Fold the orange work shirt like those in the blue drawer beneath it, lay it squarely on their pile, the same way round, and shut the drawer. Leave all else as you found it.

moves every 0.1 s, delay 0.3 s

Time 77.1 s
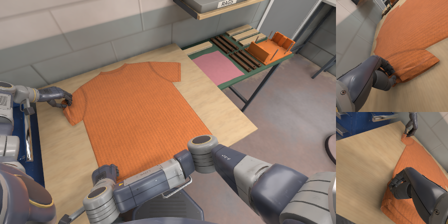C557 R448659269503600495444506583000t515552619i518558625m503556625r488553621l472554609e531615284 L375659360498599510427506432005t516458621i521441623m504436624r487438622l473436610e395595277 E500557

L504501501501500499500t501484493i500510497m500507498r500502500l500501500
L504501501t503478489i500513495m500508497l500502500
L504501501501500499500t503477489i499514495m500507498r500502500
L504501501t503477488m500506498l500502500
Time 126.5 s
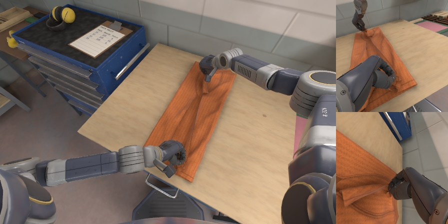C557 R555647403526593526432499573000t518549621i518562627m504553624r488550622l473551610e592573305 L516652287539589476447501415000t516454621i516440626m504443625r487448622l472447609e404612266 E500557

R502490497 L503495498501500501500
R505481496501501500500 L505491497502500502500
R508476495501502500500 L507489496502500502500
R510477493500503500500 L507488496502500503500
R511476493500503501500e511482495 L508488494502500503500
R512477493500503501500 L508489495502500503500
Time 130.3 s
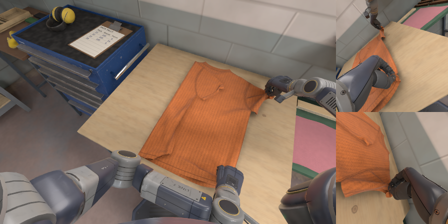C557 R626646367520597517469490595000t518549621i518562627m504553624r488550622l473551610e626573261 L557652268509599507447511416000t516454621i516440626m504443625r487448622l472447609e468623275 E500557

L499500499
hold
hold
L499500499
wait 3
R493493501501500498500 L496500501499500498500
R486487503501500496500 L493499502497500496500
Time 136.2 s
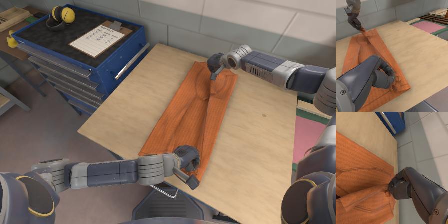C557 R563641398529593523441498580000t518549621i518562627m504552624r488550622l473551610e600566301 L528650282536591479447501415000t516454621i516440626m504443625r487448622l472447609e418621268 E500557

R495513501498497502500 L497505499
R495513500 L497505499499500500500
R496513500 L497504499
R497512500 L498504499
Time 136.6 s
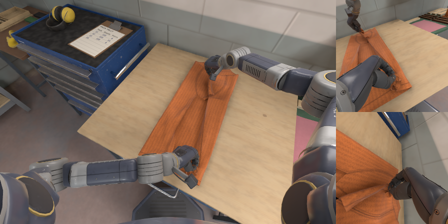C557 R561646399524595521436500577000t518549621i518562627m504552624r488550622l473551610e597571303 L528652282536591478446501416000t516454621i516440626m504443625r487448622l472447609e417620268 E500557

R497510499 L498504499
hold
hold
R500499499
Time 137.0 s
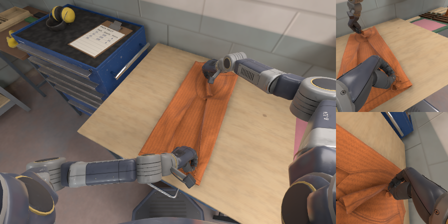C557 R559652399523595520435500576000t519549621i518562627m504552624r488550622l473551610e594576303 L527654282536590477446500416000t516454621i516440626m504443625r487448622l472447609e416619268 E500557

hold
hold
hold
R498499499i502476491 Lt504476487
R496499500t500515492i502479492m500496498r500502500l499503500 L498499499t502484492i504519493m501507497r500498500l500498501
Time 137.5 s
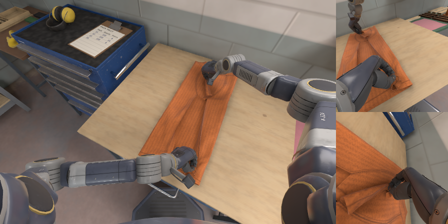C557 R559654400523595520435500576000t519549621i518562627m504552624r488550622l473551610e593577303 L526654282536590477446500416000t516454621i516440626m504443625r487448622l472447609e415619268 E500557

R496498500t497498500i502490496m500503500r500508500l499508500 Lt500499500i504510497m500502499r500494500l500494501
R496498500t495487503i501497498m500507501 L498499499t499512503i503501499m500497500r500492499l500492500
R496498501t495481504i501502499m500512502r500511500l500509500 L498499499t497515504i501498499m500495500r500492499
R496498501t495484503i500502500m500509502r500506500 L498499499t497514503i501497499m500496500r500495500l500495500
R496499500t498487501i500508500m500509501r500509500l500507500 L498499499t499509501i501494500m500495500r500494500l500493500
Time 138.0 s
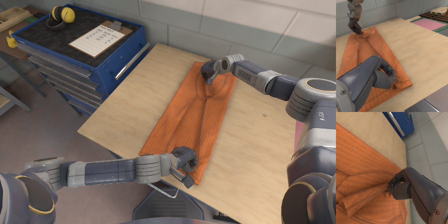C557 R558654400523595520435500576000t520548621i520562627m504552624r488552622l472554609e593577304 L526654282536590477446500416000t518454621i520440626m504442626r487446622l472444610e415619268 E500557

R496498500t500497500i500503500m500502500r500504500 Lt500503500i500497500m500497500l500495500
R496498500t501495500i500507500m500506500r500508500l500509500 L498499499t500504499i500495500m500495500r500494500l500494500
R496498501t501499500i500503500m500502500r500503500l501505500 Lt500502500
R496499501t500494500i500506500m500506500r500506500l501507500 L498499499t500505500i500495500m500495500r500495500l500495500
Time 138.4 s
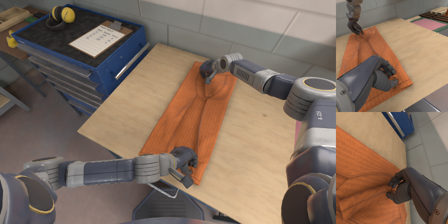C557 R556654401523595520435500576020t514528625i521563625m504564626r488563622l472564609e591577305 L525654282536590477446500416017t515470625i521438625m504438625r487438621l472436609e414618269 E500557

R496499500r500504500
R496498500 L499499499
R496497500 L498498499
R497494500i500501500e497494503 L495494500
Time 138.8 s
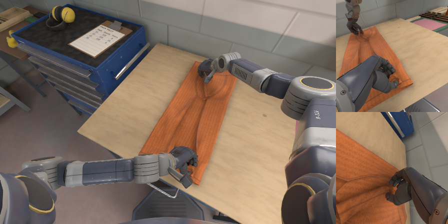C557 R555653402523595520435500576029t515525625i521569625m504569626r488570622l473572610e590577306 L525654282536590477447500416026t515474624i521433625m504432625r487432621l472430609e414618269 E500557

R498491499 L492490502501500501500
R499489499 L491487503501500502500
R500489498 L492485502502500502500
R500488499 L494485502503500504500
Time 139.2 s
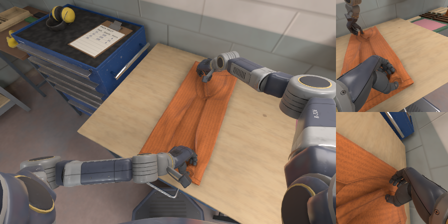C557 R553652402523595520435500576036t515521625i521572625m504572626r488573622l473575610e589576306 L524652282536590477446500416030t515476624i521431625m504430625r487430621l472428609e412617269 E500557

R500489499 L496486501503500506500
R500489499 L498488500503500505500
R500490498 L499490500503500504500
R500493498 L499494499
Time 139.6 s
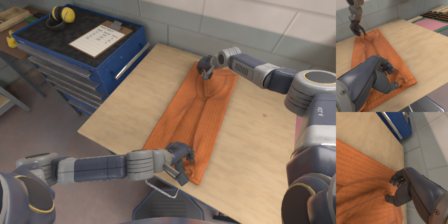C557 R553648402523595520435500576037t515521625i521573625m504572626r488573622l473575610e590573306 L520646284532593480447500415030t515476624i521431625m504430625r487430621l472428609e412616271 E500557

hold
hold
hold
hold
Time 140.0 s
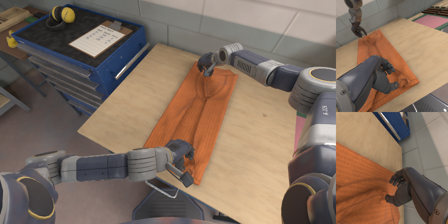C557 R553644402523595520435500576037t515521625i521573625m504572626r488573622l473575610e591571306 L519642284526595483446500416030t515476624i521431625m504430625r487430621l472428609e416617272 E500557

hold
R499500498
hold
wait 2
R503499497500499500500t500502500i500498500m500499500r500499500l500499500 L502500497502505502500t500499500i500501500m500501500r500501500l500501500
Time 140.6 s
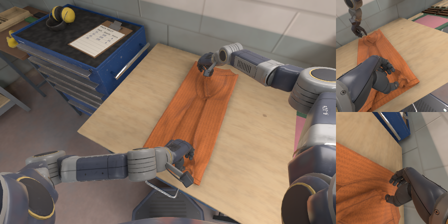C557 R553644402523595520435500576037t515521625i521573625m504572626r488573622l473575610e591571306 L519642284526595483447500415030t515476624i521431625m504430625r487430621l472428609e416617272 E500557

R507499495500497500500t500504500i500496500m500497500r500497500l500497500 L504500496503509503500t500498500i500502500m500502500r500502500l500502500
R509499494499496501500t501509498i500496499m500497499 L506500495503511502500t501493499m500501500
R510499493499496501500t500503500i500497500m500496500r500497500 L507500495504513502500t500497500i500502500m500503500r500502500l500503500
R510499493499496501500t501506499i500497499m500498499r500497500l500497500 L507501494504514503500t501494499i500502500r500502500
R510500493499495501500t501514496i499492498m500496498r500495500l500495500 L506502494504514503500t501486496i500507498m500504498r500504500l501503500
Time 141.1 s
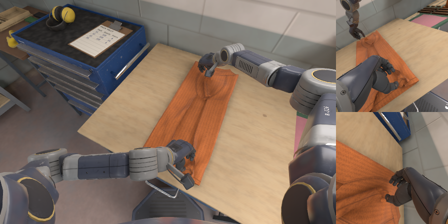C557 R555644401523595520433500575033t515523625i521571625m504571626r488572622l473574610e593572305 L520642284523596484441500419029t515475624i521431625m504431625r487430621l472429609e417617275 E500557

R510500492499495501500t500500501i500499500m500499500 L506502494505515503500t500498500i500501500m500501500
R510500492499495501500t500505499i500498500m500498500r500495500l500495500 L507502494505516503500t500493498i500504499m500503499r500504500l500503500
R510500492499494501500t499495502i500502501m500499501 L507503494504517504500t499506502i500499501m500501501
R511500492498494501500t500500501i500498501m500496501r500497500l500497500e504504496 L507504494505517504500t500499500i500501500r500503500l500504500e509485522
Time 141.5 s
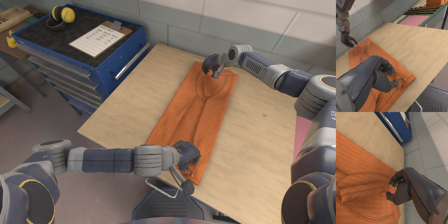C557 R559644399520596520428500570019t516532623i521565624m504567624r488567622l473569610e596574302 L523643282516598485425502433017t516467623i521435625m504434625r487433621l472432609e419614281 E500557

R511502491498495501500e504503495 L507504494505517503500t501489497i500505499m500502500
R512503491499496501500t500502500i500496500m500495500r500498500l500498500e504505496 L507505494505517503500t500501501i500503501m500504500r500502500
R511505490499496501500t500504499i500498499m500498499 L506505493505518502500
R511506491499496501500t501513496i500494498m500496498r500498500l500498500 L506505493505518501500t499503501i500499500m500501500r500501500l500501500
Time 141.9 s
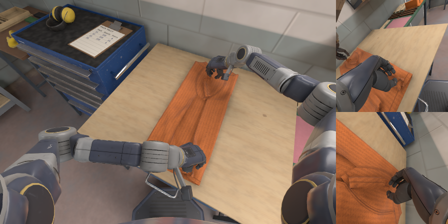C557 R563645396516597520423500563018t515532624i521565625m504565625r488562622l473564610e600577299 L526645280507599490411501455014t515466623i521437625m504436625r487438621l472435609e423609290 E500557

R508508491498496501500t500503500i500499500m500499500 L506507494506517501500t501488496i500506498m500503499
R506509492498496501500t501510497i500494499m500497499 L505508494506516500500t500499500i500502500m500501500r500501500l500501500
R504508495499497501500t499494502i500503501m500501501 L504508495505515500500t501494498i500505499m500502499
R501508496499498501500t501506498i500497499m500498499 L503509496504514500500t499506502i500498501m500499501r500501500l500501500
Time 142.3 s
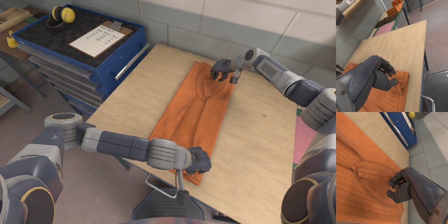C557 R569648392513597519419500558008t515537623i521560624m504560625r488560622l473562610e602580296 L529647277501600496402500481010t515465624i521440625m504440625r487439621l473437609e427603297 E500557

R499508498t499493502i500501501m500500501 L502510496503512500500t500498500i500501500m500501500
R498508498500499500500t500504499i500497500m500499500 L501511497503509500500t499506502i500498501m500500501
R498509498t501511496i499494498m500497499 L500513498502505500500t500499500i500502500m500501500
R497508498t500496502i500501501m500500501 L499513499t500505501i500499500
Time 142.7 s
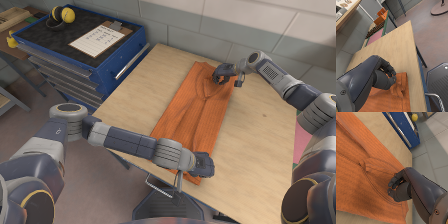C557 R571652390511598517416500554004t516540623i521559624m504559625r488559622l473562610e601583295 L531651276500600504400500504001t516459622i521444624m504441624r487440621l472439609e431599302 E500557

R492504500m500501501 L494508500t500503501i500499500
R486500502 L489502501
R482499503 L487500503
R481499503t500498500 L487500503e488492501
